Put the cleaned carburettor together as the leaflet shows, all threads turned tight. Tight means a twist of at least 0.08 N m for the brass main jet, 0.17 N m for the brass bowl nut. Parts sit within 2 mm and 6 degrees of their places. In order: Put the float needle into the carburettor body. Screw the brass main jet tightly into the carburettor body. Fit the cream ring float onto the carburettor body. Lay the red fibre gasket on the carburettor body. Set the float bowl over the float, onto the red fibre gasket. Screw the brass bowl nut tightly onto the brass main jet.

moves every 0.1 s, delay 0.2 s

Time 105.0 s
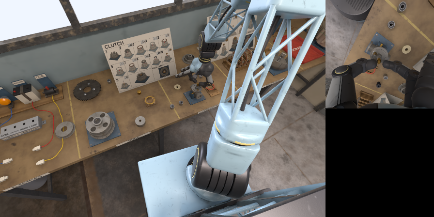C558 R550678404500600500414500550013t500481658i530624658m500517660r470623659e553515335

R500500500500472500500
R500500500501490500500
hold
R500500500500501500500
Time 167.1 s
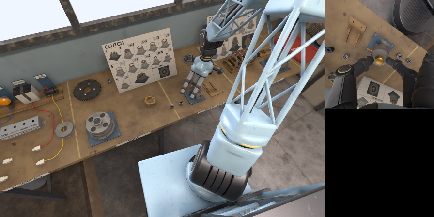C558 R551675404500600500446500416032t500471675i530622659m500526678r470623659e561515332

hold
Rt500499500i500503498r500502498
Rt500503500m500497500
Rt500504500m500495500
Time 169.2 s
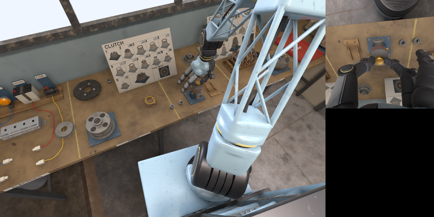C558 R551675404500600500400500491019t500477675i530601674m500519678r470604672e552514333

R500499500500547500500r500497501
R501499500500548500500r500499500
R501499500500548500500
R501499500500547500500t500510497r500497501
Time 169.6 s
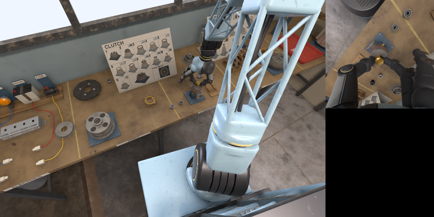C558 R551675404500600500414500551019t500477675i530597676m500519678r470600675e547514334

R501499500500547500500
R501499500500548500500
R501499500500548500500r500497501
R501499500500548501500
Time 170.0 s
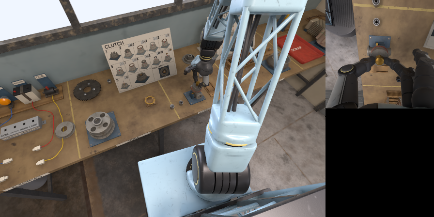C558 R551675404500600500469500595019t500477675i530597676m500519678r470597675e540514334

R501499499500549501500
R501499499500550500500
R500499499499550500500
R500499499499549500500
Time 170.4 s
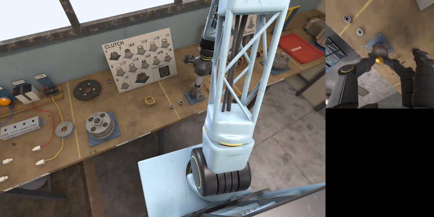C558 R551675404500600500541500591019t500477675i530597676m500519678r470595676e534514335

R501500499500549500500
R501499499500550500500
R500499499500550500500
R500500499500549500500e475505502
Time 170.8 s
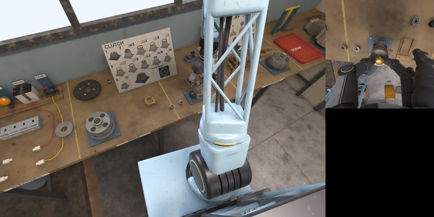C558 R551675404500600500596500529019t500477675i530597676m500519678r470595676e524516336

R500499499500549500500
R500500499500550500500
R500500499500550500500
R499499499500549500500
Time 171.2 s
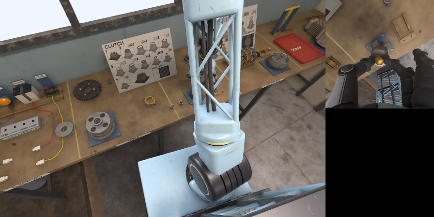C558 R551675404500600500594500465019t500477675i530597676m500519678r470595676e516518337

R500499499500534500500
R500500499500514500500
hold
hold
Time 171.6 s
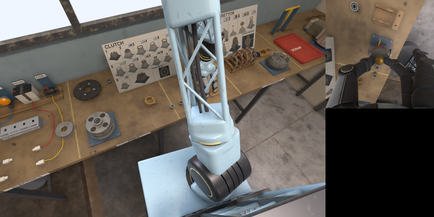C558 R551675404500600500558500419019t500477675i530597676m500519677r470595676e507521338

Rt500507498m500489497
Rt500502499m500497499
Rt500499500m500501500
R500499500500497500500
R500500500500485500500t500499500m500501500
R500500500500471500500
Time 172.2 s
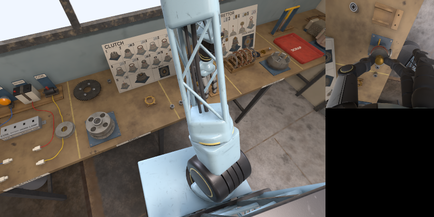C558 R551675404500600500559500419022t500475676i530597676m500520678r470595676e507521338

R500500500500459500500t500496500m500503500
R500499500500453500500m500504499
R500499500500451500500t500496499
R500500500500450500500t500499500i500505497r500505497
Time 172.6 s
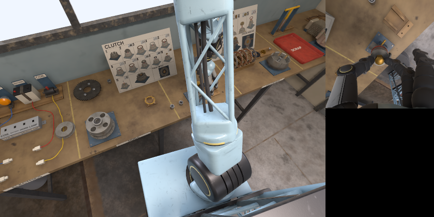C558 R551675404500600500593500463028t500472676i530597676m500523678r470595676e514518337

R500500501500450500500i500516491m500502500r500516492
R500499500500451500500i500520487m500501501r500517491
R500499500500451500500i500519487m500501501r500519488
R500500500500450500500r500515489
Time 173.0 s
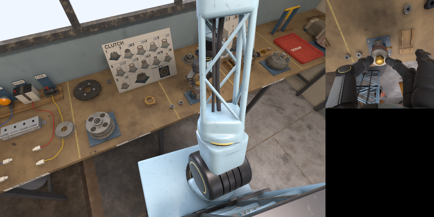C558 R551675404500600500596500528031t500471676i530607670m500525677r470605671e522516337

R500500500500450500500i500508494r500511491
R500500500500451500500r500506495
R500499500500451500500i500502498r500503497
R500500500500451500500i500503497
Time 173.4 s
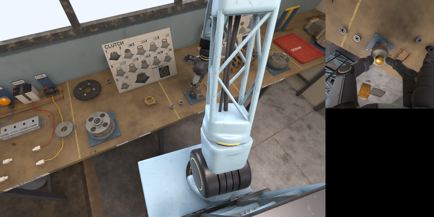C558 R551675404500600500543500591032t500471676i530622659m500526678r470623659e532514335

R500500500500452500500r500501499
R500500499500453500500i500504496
R500500500500453500500
R500500500500453500500
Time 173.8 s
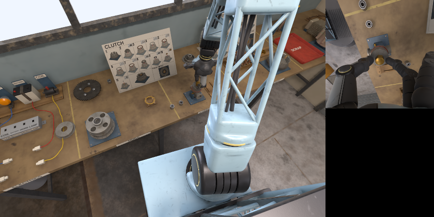C558 R551675404500600500480500598032t500471676i530622660m500526678r470624657e538514335

R500500500500453500500i500504496
R500500499500453500500
R500500499500453500500
R500500500500453500500
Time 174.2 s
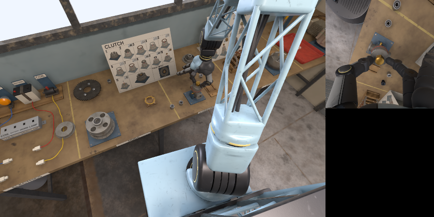C558 R551675404500600500420500560032t500471676i530622659m500526678r470625657e545514334

R500500500500453500500
R501500500500453500500
R501500500500452500500
R500500500501451500500
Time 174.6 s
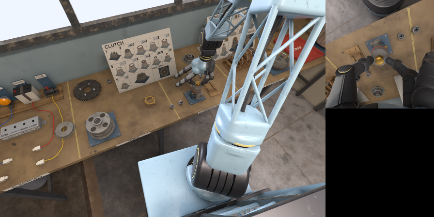C558 R551675404500600500400500493032t500471676i530622659m500526678r470625657e552514333

R500499500501451500500e515501498
R500499500500451500500
R500500500500455500500
R501501500500473500500
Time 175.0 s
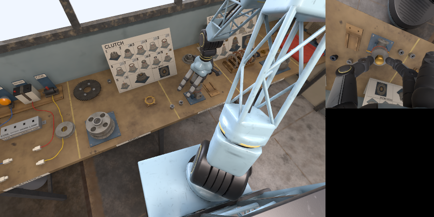C558 R551675404500600500431500428032t500471676i530622659m500526678r470625657e559515333

hold
hold
hold
Rt500502500i500503497m500498500
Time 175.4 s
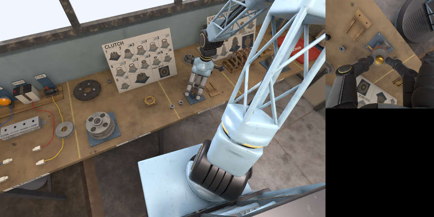C558 R551675404500600500459500409032t500471676i530622660m500526678r470625657e564516332

Rt500505500m500495500
Rm500495500
Rt500505500m500495500
Rt500505500m500495500
Rt500499500m500495500
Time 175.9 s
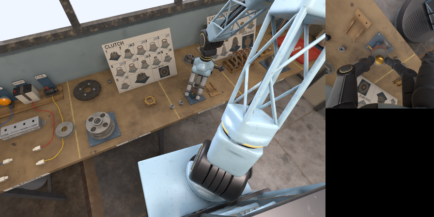C558 R551675404500600500458500409024t500475676i530621660m500522678r470625657e564516332

Rt500502499i500503497m500496498
Rt500507498i500500499m500490496r500495505
Rt500512496i500496503m500484493r500493506
R500499500500503500500t500512496i500494505m500484494r500493506
R500499500500515500500t500512496i500495504m500483494r500492506
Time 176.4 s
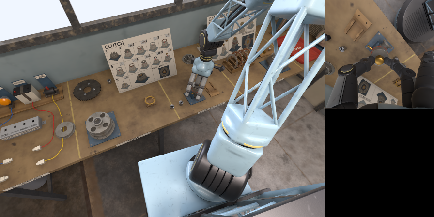C558 R551675404500600500458500409020t500476676i530618663m500519678r470623659e564516332

R500499500500529500500i500496503r500492506
R499499500500540500500i500496502r500492506
R500499500500547500500i500497502m500483493r500492505
R500499500500549500500i500498501r500492505
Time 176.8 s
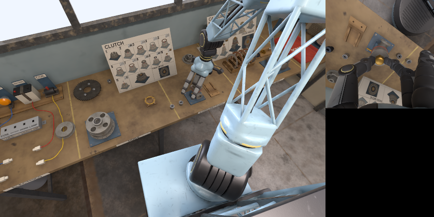C558 R551675404500600500433500426019t500477676i530611668m500519678r470613666e561515333

R500499500500550500500i500495503r500493504
R500499500500549500500i500495503r500493504
R500499500500548500500i500495503r500494503
R500499500500548501500
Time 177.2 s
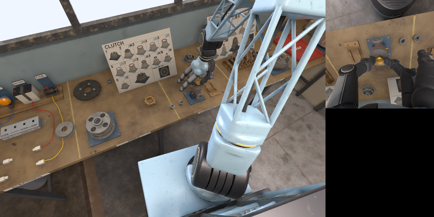C558 R551675404500600500400500500018t500477676i530605672m500519678r470603673e552514333

R500499500500548501500i500497501r500496502
R500499500500547500500
R500499500499547500500i500498501r500497501
R501499500500547500500i500496502
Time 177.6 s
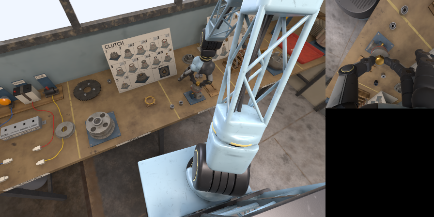C558 R551675404500600500425500566018t500478676i530601674m500519678r470598675e545514334

R501499500500547500500i500495502r500498501
R500499500500547500500
R501500500500548500500
R501499500500549500500i500498501r500499500
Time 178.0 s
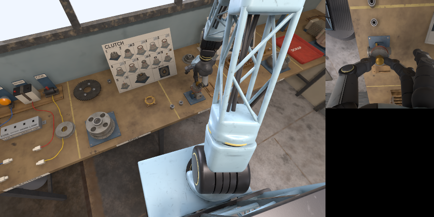C558 R551675404500600500478500597018t500478676i530597675m500519678r470596676e540514334

R501499500500550500500
R501499500500550501500
R501499499500549501500
R501499499500549500500
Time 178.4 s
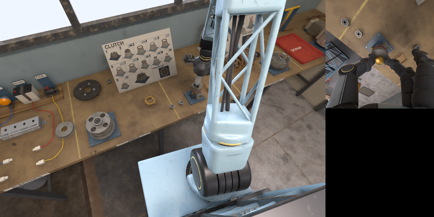C558 R551675404500600500550500587018t500478676i530595676m500519678r470594676e532514335

R501499499499550500500
R501500499500550500500
R500500499500549500500e476505502
R500499499500549500500
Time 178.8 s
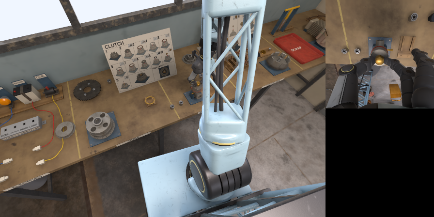C558 R551675404500600500598500520018t500477676i530594677m500519678r470594676e522516337

R500500499499550500500
R500499499500550500500
R500499499500549500500
R500499499500543500500
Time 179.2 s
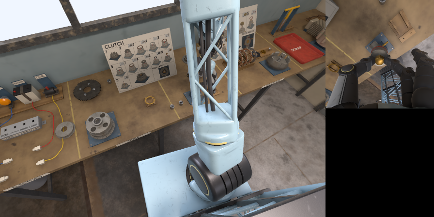C558 R551675404500600500585500448018t500477676i530594677m500519678r470594676e512519338

R500499499500525500500
hold
hold
Rt500510496m500485494
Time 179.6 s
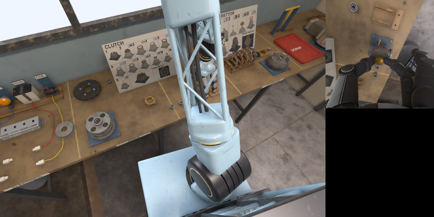C558 R551675404500600500558500418018t500477676i530594677m500519678r470594676e507521339

R500499499500498500500t500505499m500493498
R500499499500496500500t500499500m500500501
R500499499500492500500m500501500
R500500500500476500500
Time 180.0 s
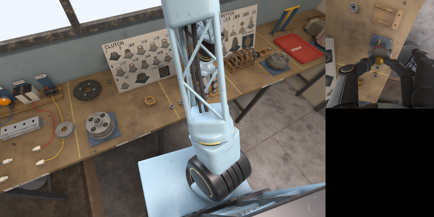C558 R551675404500600500559500419019t500476676i530594677m500519678r470594676e507521339

R500500500500459500500t500500499m500501499
R501500500500451500500t500498499m500502499
R500500500500450500500t500495500i500506497m500505500r500506497
R500500500500450499500i500517491m500506500r500516491
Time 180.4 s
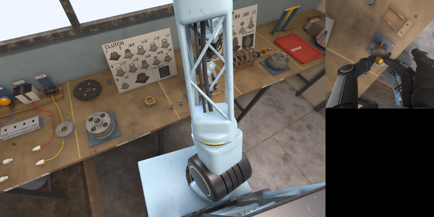C558 R551675404500600500588500452024t500474676i530594677m500522678r470594676e512519338

R500499500500450500500t500497500i500520489m500504500r500517491
R500499500500450500500t500499500i500518488r500516490
R500499501500451500500i500512491r500514490
R500500500500451500500t500501500i500505496r500512491
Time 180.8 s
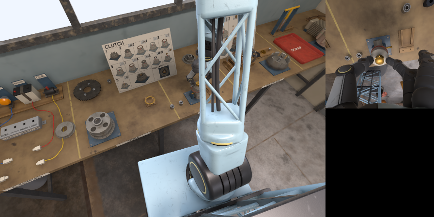C558 R551675404500600500597500525033t500470676i530613667m500527678r470610668e521516337

R500500500500450500500
R500500500500450500500i500505496r500504496
R500499500500451500500i500505496
R500499500500451500500i500505496r500501499
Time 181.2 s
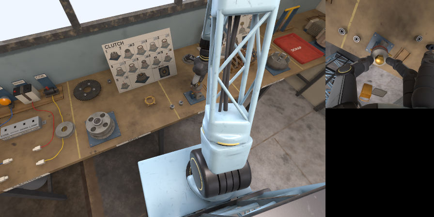C558 R551675404500600500553500585033t500471676i530619662m500527678r470624658e530515336

R500500500500452500500r500503497
R500500500500452500500r500503497
R500500499500452500500i500502498r500505496
R500500499500453500500
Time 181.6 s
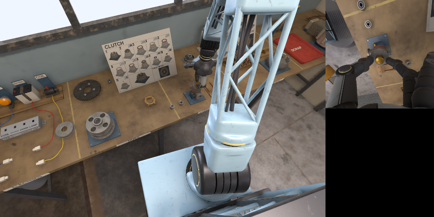C558 R551675404500600500482500598033t500471676i530623658m500527678r470621660e537514335

R500500500500453500500
R500500500500453500500
R500500500500453500500
R500500500500453500500r500502498
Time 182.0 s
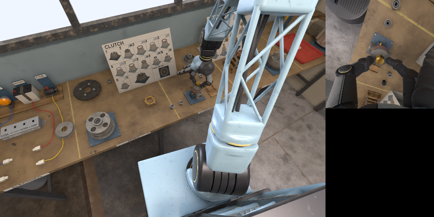C558 R551675404500600500416500555033t500471676i530623659m500527678r470624658e546514334

R500500500500453500500e513501498
R500500500500465500500
R500500500500484500500
R500500500
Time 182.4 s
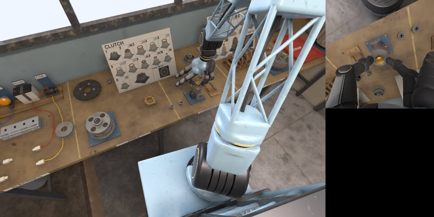C558 R551675404500600500400500498033t500471676i530623659m500527678r470623658e551514333

hold
Ri500502498r500502498
Rt500504500m500497500
R500500500500501500500t500505500m500496500
Rt500505500m500496500r500502498
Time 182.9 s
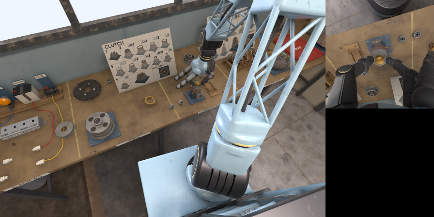C558 R551675404500600500400500490032t500471676i530623659m500527678r470623659e552514333

Rt500505500m500496500
Rt500501500m500496500
Rt500499500m500496500
Rt500501500m500501500
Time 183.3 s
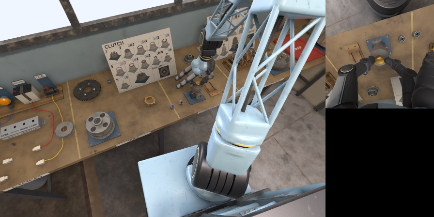C558 R551675404500600500400500491023t500476676i530622659m500522678r470622660e552514333

Rt500506498i500501499m500494498r500502498
R500500499500502500500t500511497i500497502m500488496r500498502
R500500499500505500500t500513496i500493505m500483494r500494505
R500499500500517500500i500492506r500492506
R500499500500533500500t500512496i500495504m500484494r500491506
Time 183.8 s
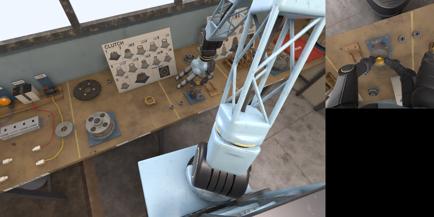C558 R551675404500600500400500494019t500477676i530616665m500520677r470619662e552514333

R499499500500544500500t500511496i500498501r500493505
R499499500500547500500m500483494r500492505
R500499500500548500500i500499500r500492505
R500499500500548500500i500495503
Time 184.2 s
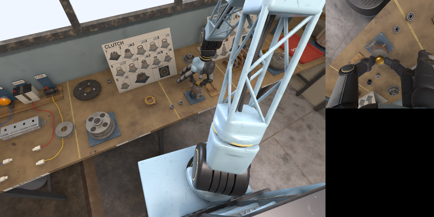C558 R551675404500600500410500543019t500478676i530609670m500520678r470610668e548514334

R500499500500547500500i500493504r500494503
R500499500500547500500
R501500500500548500500i500495502r500496502
R501500500500548500500i500496502r500496502
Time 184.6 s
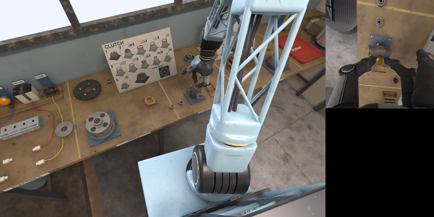C558 R551675404500600500461500592019t500478676i530604672m500520678r470602673e541514334

R501499500500548500500i500496502r500496502
R501499500500549500500i500495502
R501500500500550500500
R501500500500550500500
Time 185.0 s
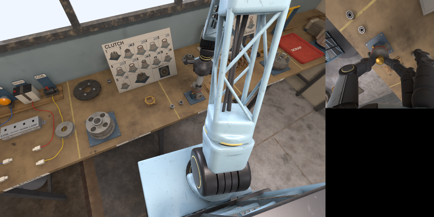C558 R551675404500600500532500595019t500478676i530598675m500520678r470597675e534514335

R501500500500550500500r500498500
R501500499500550500500
R501500499500549500500
R501500499500549500500
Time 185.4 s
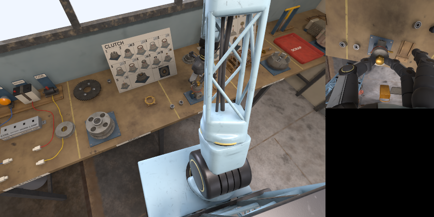C558 R551675404500600500592500538019t500478676i530595676m500520678r470595676e524516336

R501500499500550500500
R501500498500550500500e474506503
R500500498500550500500
R500500498500550500500
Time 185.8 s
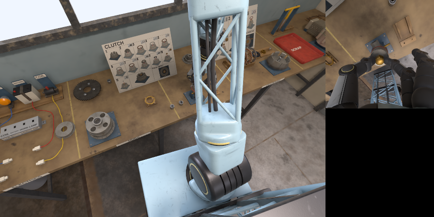C558 R551675404500600500594500465019t500477676i530595676m500519678r470595676e515518338

R500500499500543500500
R500500499500524500500
hold
R500500499499501500500
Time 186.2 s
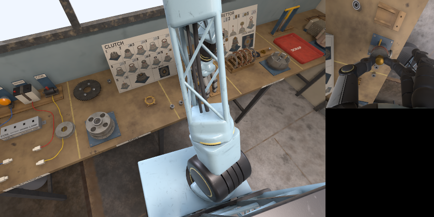C558 R551675404500600500558500419019t500477676i530595676m500519678r470595676e507521339

hold
hold
R500500499500499500500t500508497m500489496
R500500499500498500500t500502499m500497499
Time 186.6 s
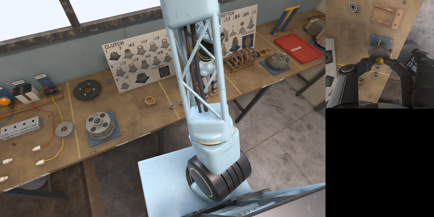C558 R551675404500600500557500418019t500477676i530595676m500519678r470595676e506521339

Rt500499500m500501500
R500500499500497500500
R500500499500485499500t500499500m500501500
R500500499500471499500m500501500
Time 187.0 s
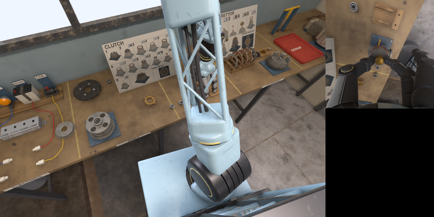C558 R551675404500600500559500419022t500476676i530595676m500521678r470595676e506521339

R500500499500459500500t500497500i500502499m500504500r500502499
R500500500500453500500t500495500i500513493m500505500r500513493
R500500500500451500500t500495500i500517491r500517491
R500500500500450500500i500516490r500521487
